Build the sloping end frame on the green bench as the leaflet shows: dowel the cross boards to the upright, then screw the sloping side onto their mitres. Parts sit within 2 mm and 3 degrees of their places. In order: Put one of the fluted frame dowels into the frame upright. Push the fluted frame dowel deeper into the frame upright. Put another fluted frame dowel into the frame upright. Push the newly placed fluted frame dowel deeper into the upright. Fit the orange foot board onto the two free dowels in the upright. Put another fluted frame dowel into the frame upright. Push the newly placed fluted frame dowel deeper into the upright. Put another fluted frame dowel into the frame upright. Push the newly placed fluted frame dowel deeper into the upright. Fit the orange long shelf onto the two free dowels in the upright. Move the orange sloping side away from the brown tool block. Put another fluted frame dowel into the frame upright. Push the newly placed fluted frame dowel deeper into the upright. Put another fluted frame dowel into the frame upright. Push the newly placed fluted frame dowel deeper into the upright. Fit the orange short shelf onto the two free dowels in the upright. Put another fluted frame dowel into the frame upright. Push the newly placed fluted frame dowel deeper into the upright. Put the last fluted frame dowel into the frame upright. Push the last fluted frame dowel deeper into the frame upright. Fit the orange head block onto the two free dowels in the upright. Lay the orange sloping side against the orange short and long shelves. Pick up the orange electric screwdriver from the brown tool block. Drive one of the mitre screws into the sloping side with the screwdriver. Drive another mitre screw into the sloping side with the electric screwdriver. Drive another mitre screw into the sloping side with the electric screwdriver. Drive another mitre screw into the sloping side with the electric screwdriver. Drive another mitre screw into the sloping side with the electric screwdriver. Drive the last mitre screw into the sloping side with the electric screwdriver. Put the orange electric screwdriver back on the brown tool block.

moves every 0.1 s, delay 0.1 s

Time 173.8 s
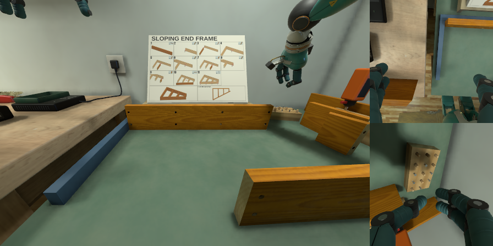C525 R604518383543575550484451586013t500484645i512514647m488514647e594444284 L430473333501600500600499500126t500575645i512426647m488426647e393442274 E500525

R511539517499491494500
R508528512499494496500
R504514506500497498500
hold
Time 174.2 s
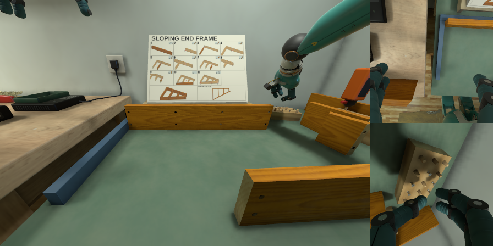C525 R609533389542573554470456584013t500484645i512514647m488514647e590459289 L430473333501600500600499500126t500575645i512426647m488426647e393442274 E500525

hold
hold
R500505500
R500509500
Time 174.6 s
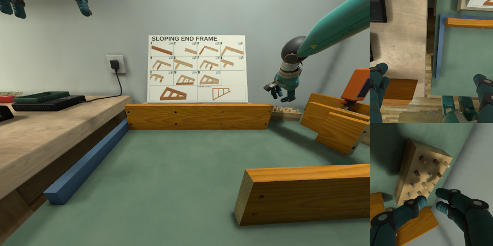C525 R609534389542573554470455584013t500484645i512514647m488514647e590460289 L430473333501600500600499500126t500575645i512426647m488426647e393442274 E500525

R499515499499499500500
R499517499
R499515500t500502499i500497499m500497499
R500512500t500501501i500499500m500499500
